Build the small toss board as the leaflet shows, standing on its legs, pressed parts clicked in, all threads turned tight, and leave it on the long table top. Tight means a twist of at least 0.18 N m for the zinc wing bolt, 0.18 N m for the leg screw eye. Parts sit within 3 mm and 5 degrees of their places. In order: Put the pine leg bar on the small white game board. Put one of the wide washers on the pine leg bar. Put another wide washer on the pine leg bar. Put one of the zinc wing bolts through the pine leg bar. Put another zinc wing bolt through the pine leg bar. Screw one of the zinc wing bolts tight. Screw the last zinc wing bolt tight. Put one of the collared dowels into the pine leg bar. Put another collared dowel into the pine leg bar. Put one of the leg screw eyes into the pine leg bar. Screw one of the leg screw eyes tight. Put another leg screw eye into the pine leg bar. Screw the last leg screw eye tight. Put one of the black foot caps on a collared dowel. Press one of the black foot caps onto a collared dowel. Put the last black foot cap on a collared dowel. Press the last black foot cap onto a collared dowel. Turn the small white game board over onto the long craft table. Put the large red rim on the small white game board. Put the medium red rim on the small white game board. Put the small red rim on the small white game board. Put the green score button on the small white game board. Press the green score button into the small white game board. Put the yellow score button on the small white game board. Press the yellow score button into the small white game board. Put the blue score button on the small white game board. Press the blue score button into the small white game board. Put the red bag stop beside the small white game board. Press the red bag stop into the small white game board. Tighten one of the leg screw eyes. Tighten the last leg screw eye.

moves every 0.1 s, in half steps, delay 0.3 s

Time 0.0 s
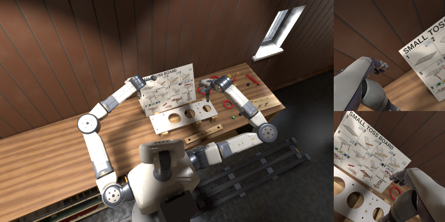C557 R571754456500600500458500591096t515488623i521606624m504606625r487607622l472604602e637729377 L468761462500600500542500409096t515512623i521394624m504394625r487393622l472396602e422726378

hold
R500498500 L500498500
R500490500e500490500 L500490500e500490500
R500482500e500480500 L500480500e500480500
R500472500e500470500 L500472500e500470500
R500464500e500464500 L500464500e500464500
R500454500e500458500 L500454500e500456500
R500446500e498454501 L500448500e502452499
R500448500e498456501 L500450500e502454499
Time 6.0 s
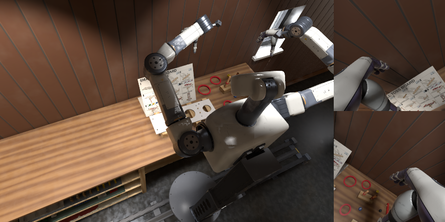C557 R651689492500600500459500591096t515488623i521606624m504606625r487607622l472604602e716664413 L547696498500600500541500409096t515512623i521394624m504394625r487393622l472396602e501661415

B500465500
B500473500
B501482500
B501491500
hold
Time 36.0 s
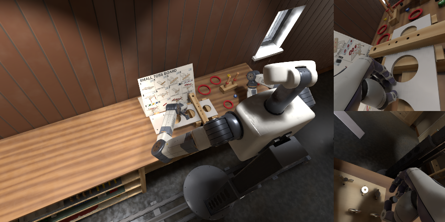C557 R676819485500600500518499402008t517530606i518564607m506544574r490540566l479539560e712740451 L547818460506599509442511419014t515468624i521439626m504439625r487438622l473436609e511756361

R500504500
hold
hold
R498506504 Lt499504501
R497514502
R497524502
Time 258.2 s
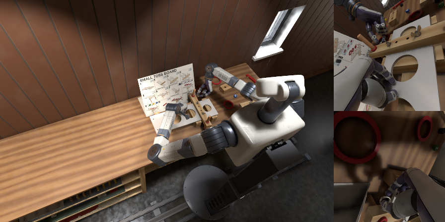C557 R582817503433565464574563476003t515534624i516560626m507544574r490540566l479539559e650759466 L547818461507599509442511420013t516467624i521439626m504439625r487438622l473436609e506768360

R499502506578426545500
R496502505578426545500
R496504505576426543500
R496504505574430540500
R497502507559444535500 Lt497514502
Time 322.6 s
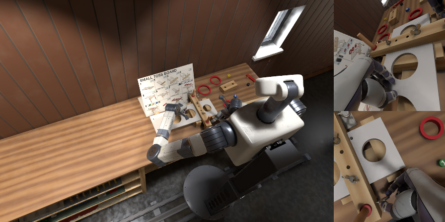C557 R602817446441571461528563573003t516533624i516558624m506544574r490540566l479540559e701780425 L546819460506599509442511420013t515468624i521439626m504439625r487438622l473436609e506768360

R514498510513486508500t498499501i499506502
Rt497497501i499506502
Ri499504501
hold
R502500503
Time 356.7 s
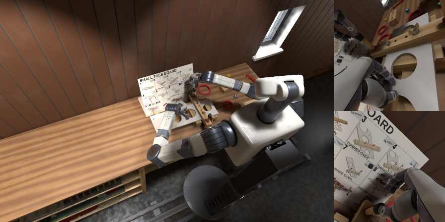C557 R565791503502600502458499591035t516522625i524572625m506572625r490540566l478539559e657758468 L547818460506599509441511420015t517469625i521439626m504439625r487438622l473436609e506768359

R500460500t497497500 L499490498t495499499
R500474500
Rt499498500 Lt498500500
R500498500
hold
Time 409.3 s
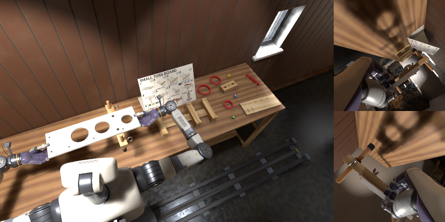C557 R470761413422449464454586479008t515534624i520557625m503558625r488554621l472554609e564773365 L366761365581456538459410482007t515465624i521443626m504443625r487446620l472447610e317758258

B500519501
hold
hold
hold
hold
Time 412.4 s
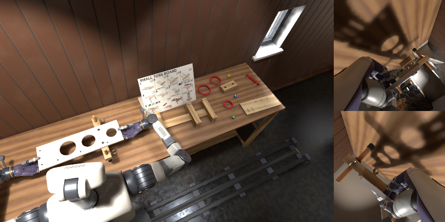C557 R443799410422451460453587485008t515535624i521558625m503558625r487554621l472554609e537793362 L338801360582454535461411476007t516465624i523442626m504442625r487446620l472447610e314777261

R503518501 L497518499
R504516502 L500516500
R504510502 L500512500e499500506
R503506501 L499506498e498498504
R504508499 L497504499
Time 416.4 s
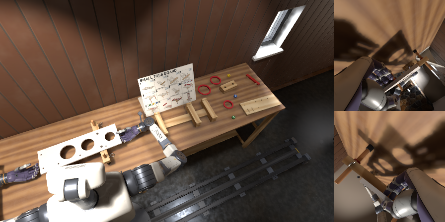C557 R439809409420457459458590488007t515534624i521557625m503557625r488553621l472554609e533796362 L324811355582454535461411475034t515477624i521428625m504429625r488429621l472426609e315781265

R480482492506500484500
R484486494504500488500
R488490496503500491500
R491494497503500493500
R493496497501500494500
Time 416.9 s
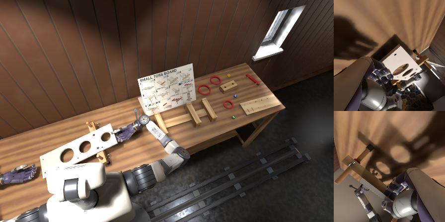C557 R433804407414473456473596495007t515534624i521557625m503557625r488553621l472554609e536791366 L321811354582454535461411475034t515477624i521428625m504429625r488429621l472426609e315780266

R494498499
hold
hold
hold
R501502502498500501500t500513496i500495498m500496498r500499499
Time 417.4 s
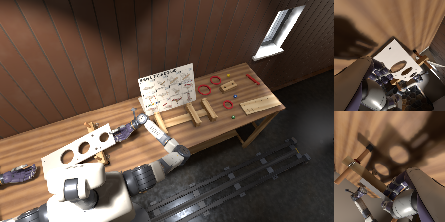C557 R431803406413480455479598497007t515534624i521557625m503557625r488553621l472554609e537789368 L321811354582454535461411475034t515477624i521428625m504429625r488429621l472426609e315780266

Rt500499500i500499500m500499500r500499500
Rt500498500i500502500m500502500r500502500l500502500
Rt500497500i500504500m500505500r500504500l500505500
Rt500492499i500511500m500512500r500511500l500515500
Rt500489499i500512500m500513500r500516500
Rr500514500
Rt500497500l500507500
Rm501501501
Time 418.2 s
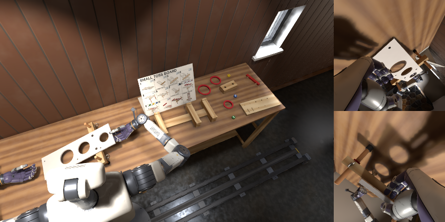C557 R431803406413479455479598497018t515529625i521562625m503562625r488558621l472561609e537789368 L321811354582454535461411475034t515477624i521428625m504429625r488429621l472426609e315780266

hold
Rt500501500
hold
hold
hold
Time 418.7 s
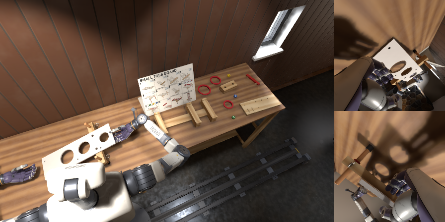C557 R431803406413479455478598497034t515522624i521571625m504571625r488572621l472574610e537789368 L321811354582454535461411475034t515477624i521428625m504429625r488429621l472426609e315780266

hold
hold
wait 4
R503502501
R508502504
R518504509
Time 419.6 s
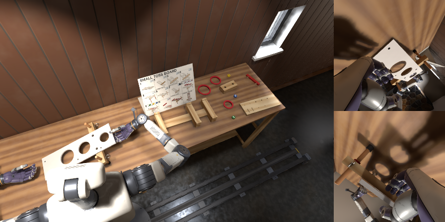C557 R431803406413479455478598497034t515522624i521571625m504571626r488572621l472574610e537789368 L321811354582454535461411475034t515477624i521428625m504429625r488429621l472426609e315780266

R530506516
R539510520
R542510523
R537510519
R527506516
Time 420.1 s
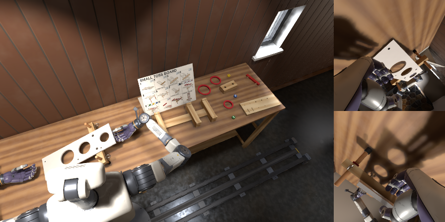C557 R436804408413479456478598497034t515522624i521571625m504571626r488572621l472574610e538788367 L321811354582454535461411475034t515477624i521428625m504429625r488429621l472426609e315780266

R517504508
hold
hold
hold
hold
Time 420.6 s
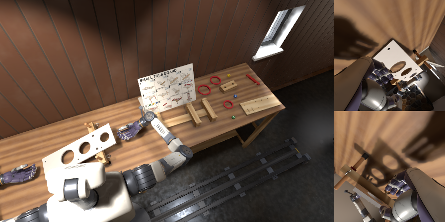C557 R443806412413479455478598497034t515522624i521571625m504571626r488572621l472574610e540786367 L321811354582454535461411475034t515477624i521428625m504429625r488429621l472426609e315780266

hold
hold
hold
hold
hold
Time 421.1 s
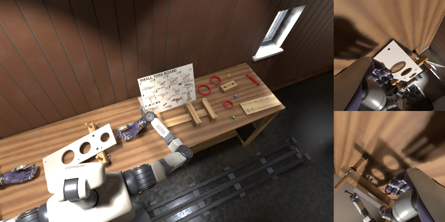C557 R443806412413479455478598497034t515522624i521571625m504571626r488572621l472574610e540786367 L321811354582454535461411475034t515477624i521428625m504429625r488429621l472426609e315780266

hold
hold
hold
hold
hold
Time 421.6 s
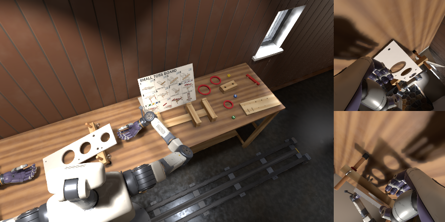C557 R443806412413479455478598497034t515522624i521571625m504571626r488572621l472574610e540786367 L321811354582454535461411475034t515477624i521428625m504429625r488429621l472426609e315780266

hold
hold
hold
hold
hold
hold
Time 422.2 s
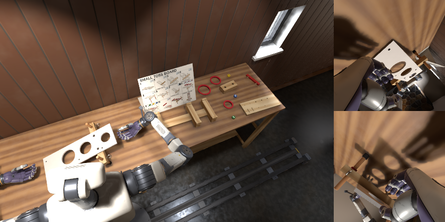C557 R443806412413479455478598497034t515522624i521571625m504571626r488572621l472574610e540786367 L321811354582454535461411475034t515477624i521428625m504429625r488429621l472426609e315780266

hold
hold
hold
hold
hold
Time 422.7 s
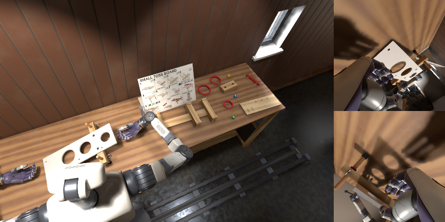C557 R443806412413479455478598497034t515522624i521571625m504571626r488572621l472574610e540786367 L321811354582454535461411475034t515477624i521428625m504429625r488429621l472426609e315780266

hold
hold
hold
hold
hold
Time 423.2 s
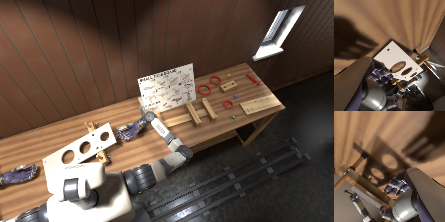C557 R443806412413479455478598497034t515522624i521571625m504571626r488572621l472574610e540786367 L321811354582454535461411475034t515477624i521428625m504429625r488429621l472426609e315780266

hold
hold
hold
hold
hold
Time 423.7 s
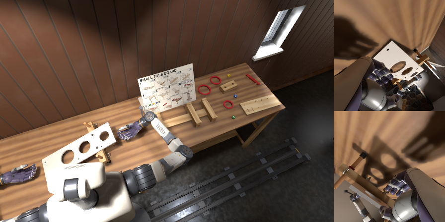C557 R443806412413479455478598497034t515522624i521571625m504571626r488572621l472574610e540786367 L321811354582454535461411475034t515477624i521428625m504429625r488429621l472426609e315780266

hold
hold
hold
hold
hold
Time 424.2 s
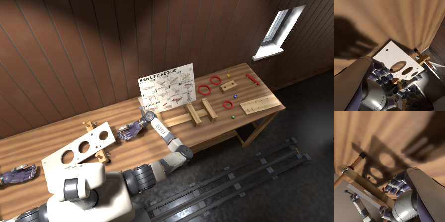C557 R443806412413479455478598497034t515522624i521571625m504571626r488572621l472574610e540786367 L321811354582454535461411475034t515477624i521428625m504429625r488429621l472426609e315780266

hold
hold
hold
hold
hold
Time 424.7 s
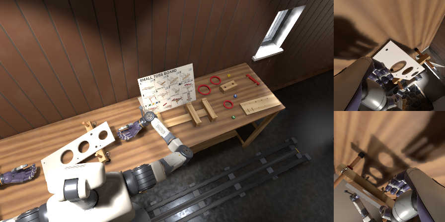C557 R443806412413479455478598497034t515522624i521571625m504571626r488572621l472574610e540786367 L321811354582454535461411475034t515477624i521428625m504429625r488429621l472426609e315780266

hold
hold
hold
hold
hold
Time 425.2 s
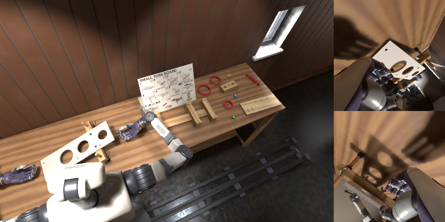C557 R443806412413479455478598497034t515522624i521571625m504571626r488572621l472574610e540786367 L321811354582454535461411475034t515477624i521428625m504429625r488429621l472426609e315780266

hold
hold
hold
hold
hold
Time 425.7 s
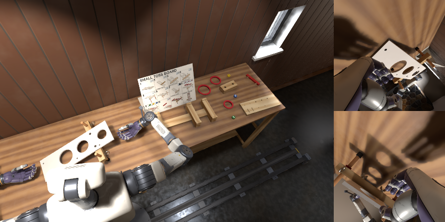C557 R443806412413479455478598497034t515522624i521571625m504571626r488572621l472574610e540786367 L321811354582454535461411475034t515477624i521428625m504429625r488429621l472426609e315780266

hold
hold
hold
hold
hold
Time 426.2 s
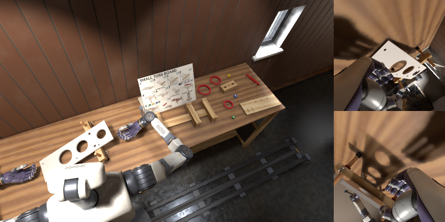C557 R443806412413479455478598497034t515522624i521571625m504571626r488572621l472574610e540786367 L321811354582454535461411475034t515477624i521428625m504429625r488429621l472426609e315780266

hold
hold
hold
hold
hold
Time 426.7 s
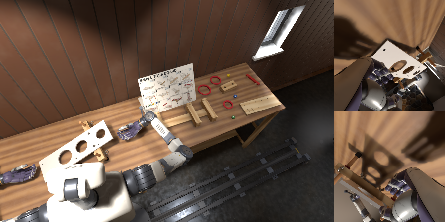C557 R443806412413479455478598497034t515522624i521571625m504571626r488572621l472574610e540786367 L321811354582454535461411475034t515477624i521428625m504429625r488429621l472426609e315780266

hold
hold
hold
hold
hold
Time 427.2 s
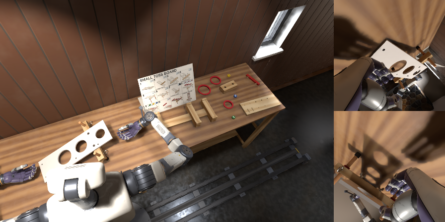C557 R443806412413479455478598497034t515522624i521571625m504571626r488572621l472574610e540786367 L321811354582454535461411475034t515477624i521428625m504429625r488429621l472426609e315780266

hold
hold
hold
hold
hold
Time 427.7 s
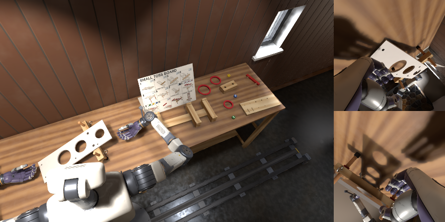C557 R443806412413479455478598497034t515522624i521571625m504571626r488572621l472574610e540786367 L321811354582454535461411475034t515477624i521428625m504429625r488429621l472426609e315780266

hold
hold
hold
hold
hold
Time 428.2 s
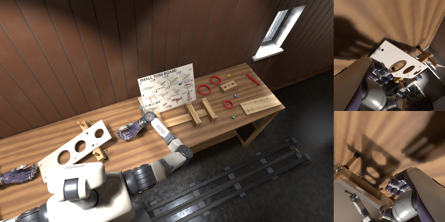C557 R443806412413479455478598497034t515522624i521571625m504571626r488572621l472574610e540786367 L321811354582454535461411475034t515477624i521428625m504429625r488429621l472426609e315780266

hold
hold
hold
hold
hold
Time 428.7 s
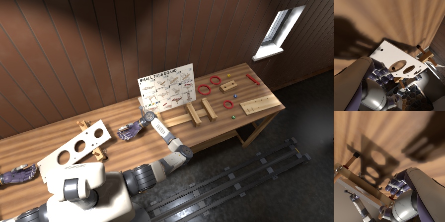C557 R443806412413479455478598497034t515522624i521571625m504571626r488572621l472574610e540786367 L321811354582454535461411475034t515477624i521428625m504429625r488429621l472426609e315780266

hold
hold
hold
hold
hold
